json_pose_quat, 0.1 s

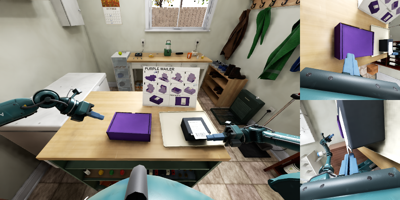R 355 -324 85, 13 97 -21, -1 -21 -98, 2. L 467 203 164, 24 -57 -79, -32 -81 49, 0. Base. Camera 115 -8 539, 78 -7 -63, -9 -100 0
{"right": {"position": [0.355, -0.324, 0.085], "rotation": [0.626, -0.777, 0.046, -0.046], "gripper": 0.002}, "left": {"position": [0.467, 0.203, 0.164], "rotation": [0.282, 0.937, -0.124, 0.163], "gripper": 0.000}, "base": [0.000, 0.000, 0.000]}

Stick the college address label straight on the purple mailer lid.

{"right": {"position": [0.355, -0.324, 0.087], "gripper": 0.000}}
